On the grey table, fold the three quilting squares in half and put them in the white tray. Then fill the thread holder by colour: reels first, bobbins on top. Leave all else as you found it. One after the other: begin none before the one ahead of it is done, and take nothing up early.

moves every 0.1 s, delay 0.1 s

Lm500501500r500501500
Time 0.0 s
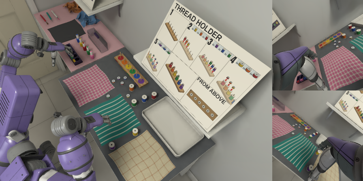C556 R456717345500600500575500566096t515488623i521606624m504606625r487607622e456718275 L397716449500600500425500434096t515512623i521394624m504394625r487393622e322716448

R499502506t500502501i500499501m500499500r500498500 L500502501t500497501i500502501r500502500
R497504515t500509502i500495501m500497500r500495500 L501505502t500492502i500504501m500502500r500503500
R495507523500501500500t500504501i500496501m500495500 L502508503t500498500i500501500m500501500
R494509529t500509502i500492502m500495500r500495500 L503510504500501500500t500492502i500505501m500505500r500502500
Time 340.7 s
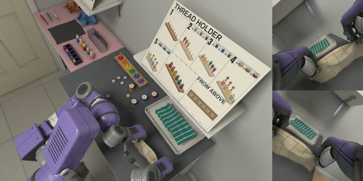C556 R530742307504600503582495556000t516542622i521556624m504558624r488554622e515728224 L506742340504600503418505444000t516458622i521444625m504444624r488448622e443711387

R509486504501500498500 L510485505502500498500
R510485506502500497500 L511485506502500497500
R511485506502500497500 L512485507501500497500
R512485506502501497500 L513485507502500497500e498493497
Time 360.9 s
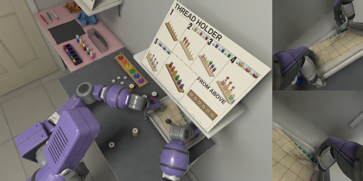C556 R575755358513599509583484553032t515523624i521570625m504571625r487571622e525732272 L527759387502600501416502446073t515497625i521409626m504409626r487409622e436729400

R500508500t500502500i500499500m500499500r500499500 L511487508503500495500r500504500
R500508500499500501500t500505499i500498500m500498500 L511487508503500495500t500495500i500504500m500503500
R500508499499500501500t500498500i500502500m500501500r500499500 L511488509503500495500t500498500m500505500r500504500e502492497
R500507499499500501500t500503500i500498500m500499500 L511488508503500495500t500498500i500504500m500505500r500504500
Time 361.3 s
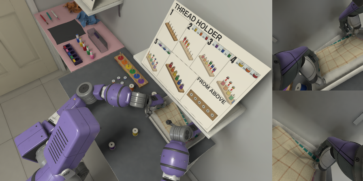C556 R575758358512599508583486553026t515528624i521568625m504569625r488570622e525733272 L532753391508600505416510447064t515492625i521414626m504412625r487413622e437727399

R500506499499500501500t500497500i500501500m500501500r500499500 L510490508503500496500t500498500i500504500m500505500r500505500
R500505500t500502500i500499500m500499500 L509492507502500497500i500504500m500505500r500505500
R500504500500500501500t500498500m500499500 L507494505501500497500t500497500i500504500m500504500
L503496502501500498500t500497500
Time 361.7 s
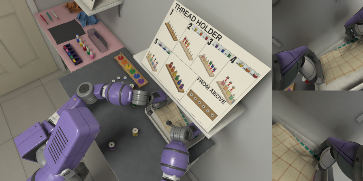C556 R575761358511599507583487554026t515528624i521568625m504569625r488569622e525734272 L536749394513599509417516447056t515490625i521418626m504419625r487419622e438725397

Rt500498501 Lt500497500
Lt500500499i500501500m500501500
Lt500496499i500504499m500502499
L501501500t500498500i500503500m500503500r500503500
R500498500 L504502502t500495500i500504500m500505500r500505500
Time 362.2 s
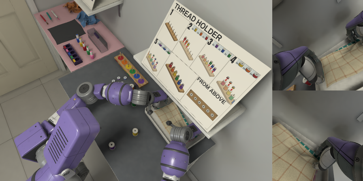C556 R575761358510599507584488553027t515526625i521568625m504568625r488569622e525734272 L537748395515598509417518447049t515486624i521423625m504422625r487420622e438725397

R500496500t500499500i500501501 L508503504t500495500i500504500r500505500
R499494500500500499500 L511503505i500505500m500505500r500506500
R499493499i500501500 L513504506t500494500i500505500m500505500r500506500
R499492499501500499500 L514505507t500491500i500505500m500505500r500506500
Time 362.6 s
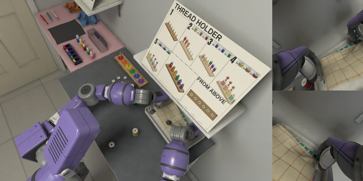C556 R575759358511599507583487553028t515525625i521569626m504568625r488569622e525733272 L540750396515598509417517447038t515481624i521428625m504427625r487427622e441725396

R499491499501500499500t500499500i500501500m500501501r500501500 L516506508500500500500t500494500i500505500m500505500r500506500
R499491499501500498500m500501500 L516507508i500505500m500505500r500506500
R499491499t500499500i500501500m500501500r500502500 L516507508500500501500t500497500i500505500m500505500r500506500
R498492499 L515507508t500496500i500505500m500505500
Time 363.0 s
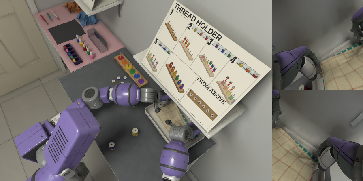C556 R575756357513599508583484553030t515524625i521569626m504569625r488570622e525732271 L547752400514599509417517447025t515474624i521434625m504434625r487435622e446727391

R497492499501500499500t500498500i500502500m500502500r500502500 L514507507500500500500i500505500m500505500r500503500
R496492498 L512508506t500496500
R495491496501500499500t500498500i500502500m500502500r500502500 L509507505500500500500t500496500
R494491496501500499500 L507507504t500497499i500502499
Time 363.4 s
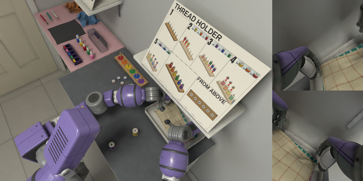C556 R574752357514599509583483553034t515523625i521571625m504571625r488572622e525731270 L552756402513599509417516447015t516469624i521440625m504439625r487439622e451728384

R493491496501500498500t500498500i500502500m500502500r500502500 L505507503t500493498i500504499m500502499
R493492496 L505508502499500501500t500499500i500501500m500501500
R493492496t500498500m500502500 L504509503t500497500i500501500m500501500
R494493496500500499500i500501500r500501500 L503508501t500494498i500503499m500502499
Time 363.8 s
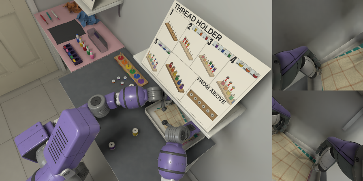C556 R571748355517598511583480553037t515521625i521573625m504573625r487574622e525730267 L554759404512599507416514447009t516465623i521442625m504441625r487439622e454729380

R495494497 L502507502t499502501i500498501m500499500
R496496497 L501506501i500497501
R498498498501500500500 L500506500
R499499499 L500506500
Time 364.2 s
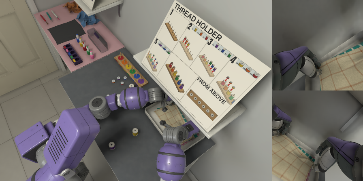C556 R569746353518598511582479553039t514520625i521574625m504574625r487575622e525729265 L555762404512599508416514447010t515466624i521441625m504440625r487439622e455730379

L500506499
L499506499
L499505500
L499504500
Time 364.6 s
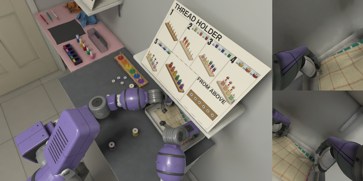C556 R569746353518598511582479553039t514520625i521574625m504574625r487575622e525729265 L555764404512599508416514447012t514467625i521440626m504440625r487439622e455732380

hold
L500501500
hold
L499500500
L498500499
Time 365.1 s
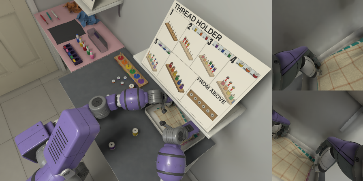C556 R569746353518598511582479553039t514520625i521574625m504574625r487575622e525729265 L555765404512599508416514447012t514467625i521440625m504440625r487439622e454733381

L498501499
L497501498
L496501498
L496501498t501500500
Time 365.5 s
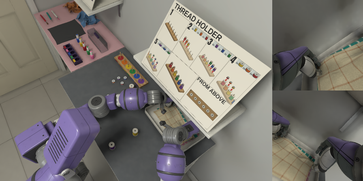C556 R569746353518598511582479553039t514520625i521574625m504574625r487575622e525729265 L554765403512599508416514447012t514467625i521440625m504440625r487439622e453733383

L496501497
L497501497
L497500498e498496504
hold
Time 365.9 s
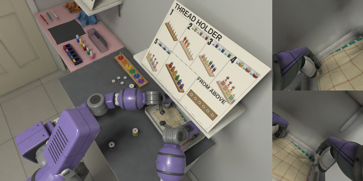C556 R569746353518598511582479553039t514520625i521574625m504574625r487575622e525729265 L552765402512599508417514447011t515466624i521440625m504440625r487439622e451733385

L499500500t500501500
hold
L500499500
L500497500t500502500i500499500m500499500
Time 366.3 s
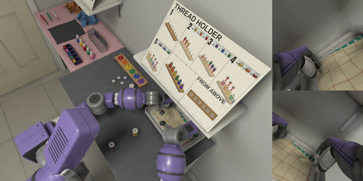C556 R569746353518598511582479553039t514520625i521574625m504574625r487575622e525729265 L552765402512599508416514447011t515466624i521440625m504440625r487439622e451732386

L500494499t500502500
L499492499r500499500
L499490499
L499490500t500501500i500498500m500498500r500498500
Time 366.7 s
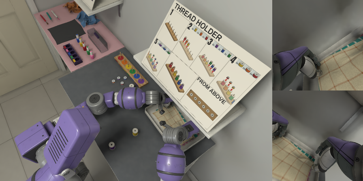C556 R569746353518598511582479553039t514520625i521574625m504574625r487575622e525729265 L552763402512599508416514447014t515468624i521439626m504439625r487439622e451731386

L497488499
L495486497t500503500i500497500m500497500r500497500
L493483496501500499500t500504500i500497500m500497500r500497500
L491481495501500498500t500503500
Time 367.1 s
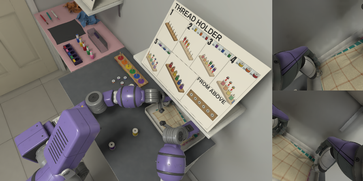C556 R569746353518598511582479553039t514520625i521574625m504574625r487575622e525729265 L550758401512599508416514447017t515469624i521437625m504437625r487436622e450729386

L489481495501500498500t500505500i500495500m500495500r500495500
L489482495501500498500t500502500i500497500m500497500r500497500
L492486495501500499500t500507500i500493500m500493500r500493500
L494489496501500499500t500507500i500494500m500494500r500494500
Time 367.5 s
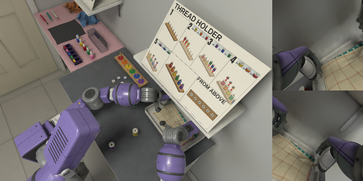C556 R569746353518598511582479553039t514520625i521574625m504574625r487575622e525729265 L546750399515598509417518447027t515474624i521432625m504432625r487432622e446726391

L496494498i500495500m500495500
hold
hold
hold
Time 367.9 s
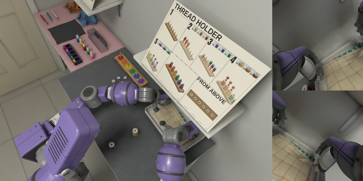C556 R569746353518598511582479553039t514520625i521574625m504574625r487575622e525729265 L545747398516598510417519447040t515481624i521426626m504426625r487426622e444725392

R497500495 L493498497
R494499490 L484496495e487495512
R492498484 L476494493
R491497481 L470494492
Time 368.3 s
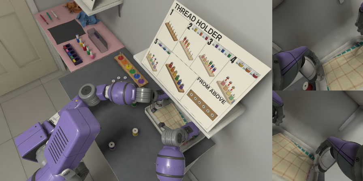C556 R567746351518598511582479553039t514520625i521574625m504574625r487575622e525729263 L540746397516598511417519447040t515481624i521426626m504426625r487426622e442724394

R491498480 L468492492
R491499480e498498480 L467491494
R492500481e497497480 L467491497
R492499481499501501500t501499500e497499482 L466490499500499500500
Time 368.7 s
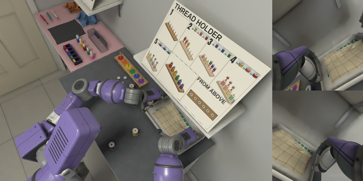C556 R563745342518598512582479553039t514520625i521574625m504574625r487575622e525730254 L527743394517598511417520447040t515481624i521426626m504426625r487426622e432723402

R492499480 L463489501
R492500479499502502500 L460489504501498500500
R492500479499502502500 L458487506501497499500
R492499478499502502500 L455486507501497498500e463496512
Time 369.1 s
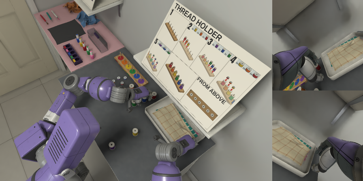C556 R560745334516598510584481551040t515519625i521574625m504574625r487575622e523730246 L511738395518598512419522446040t515481624i521426626m504426625r487426622e420722408

R492499478499502502500 L455486509501497498500e460495512
R493500478498503503500i500501500m500501500r500501500 L454485510502497498500
R493500479498503503500 L454485511502496499500
R493500480498503503500t500499500i500501500 L454487512502496499500
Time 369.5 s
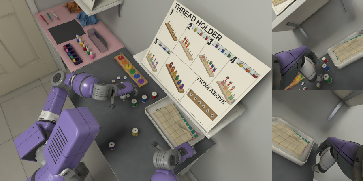C556 R557745324514599508586484548040t515519625i521574625m504575625r487575622e522730239 L491732398521597516422526443040t515481624i521426626m504426625r487426622e404720413

R494499480499503503500 L456486512501496498500
R494499481499503503500 L458486512501496498500
R494500483498503503500 L462488511502496498500
R495501484498503502500t500499500i500501500m500501500r500501500 L465489511502497498500
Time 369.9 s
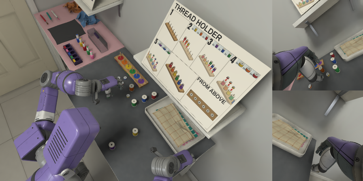C556 R554745316510599506589488544042t515518625i521575626m504575625r487575622e519730233 L473726403523595519427530439040t515481624i521426626m504426625r487426622e387721415

R496500486499502502500 L468489510501497499500
R497499488499502502500 L472491509501497499500
R498500491499502502500 L478493508501497499500
R498500493 L484495506501498499500
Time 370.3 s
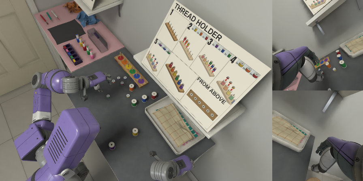C556 R552745310508600504591492542043t515518625i521576626m504576625r487576622e518730230 L460722408525594523430534436040t515481624i521426626m504426625r487426622e375723414

R499500496499501501500 L491497504
hold
hold
L500500500
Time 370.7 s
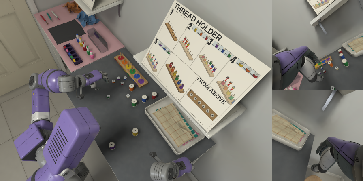C556 R551745308506600503591493541043t515518625i521576626m504576625r487576622e517730229 L457721409525594524431534436040t515481624i521426626m504426625r487426622e371724414

hold
B500502501
B501505502
B502508504
B503511506
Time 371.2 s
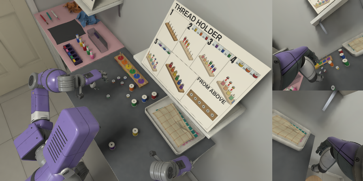C556 R551745310506600503591493541043t515518625i521576626m504576625r487576622e517730230 L455721410525594524432534436040t515481624i521426626m504426625r487426622e370724414

B503515507
L500500500 B503518509
B504522510
B505524512
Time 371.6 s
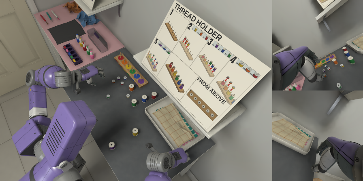C556 R547745320506600503590493543043t515518625i521576626m504576625r487576622e516730238 L449721418524594524433534434040t515481624i521426626m504426625r487426622e365723419

B505527513
B505529515
B506532515
B507534516
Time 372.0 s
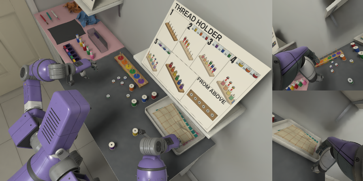C556 R540745337506600503588493547043t515518625i521576626m504576625r487576622e512730253 L438721430523594525436534431040t515481624i521426626m504426625r487426622e354723428

B507536517
B507537519
B507538519
B507539519
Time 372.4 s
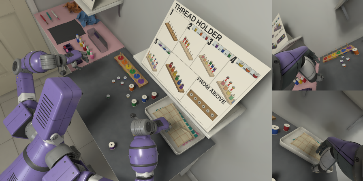C556 R529745358506600503586493551043t515518625i521576626m504576625r487576622e506730273 L423721447522594526440534428040t515481624i521426626m504426625r487426622e340723440

B507540519
B507540519
B508540519
B508541520
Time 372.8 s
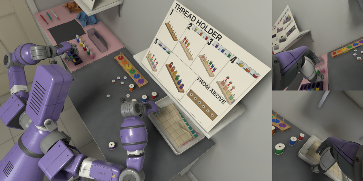C556 R517745381506600504583493556043t515518625i521576626m504576625r487576622e498730294 L406721463521594528444534425040t515481624i521426626m504426625r487426622e323723451

B507539520
B507539519
B507537518
B507536517
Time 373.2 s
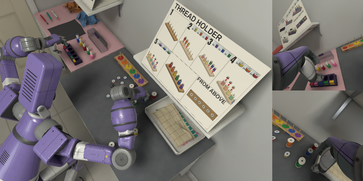C556 R503745403506600504579493561043t515518625i521576626m504576625r487576622e489730316 L387721479519594529448534422040t515481624i521426626m504426625r487426622e305723462

B507535517
B506533516
B505530515
B505528514
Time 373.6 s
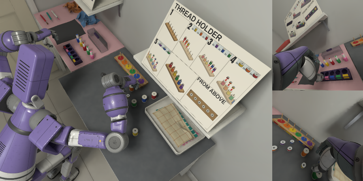C556 R490745422505600504576493564043t515518625i521576626m504576625r487576622e480730334 L371721491518594529452534419040t515481624i521426626m504426625r487426622e289723471

B505526513
B505523511
B504520509
B503517508
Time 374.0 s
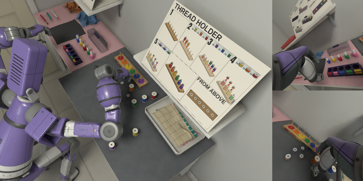C556 R479745435505600504574493567043t515518625i521576626m504576625r487576622e473730347 L358721500517594530455534418040t515481624i521426626m504426625r487426622e276723477

B503513507
B502510505
B501507503
hold
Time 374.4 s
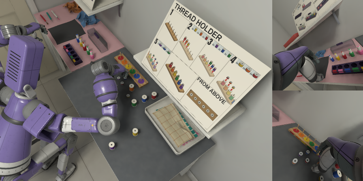C556 R474745441505600504573493568043t515518625i521576626m504576625r487576622e469730354 L352721504516594530456534417040t515481624i521426626m504426625r487426622e270723480

hold
hold
hold
hold
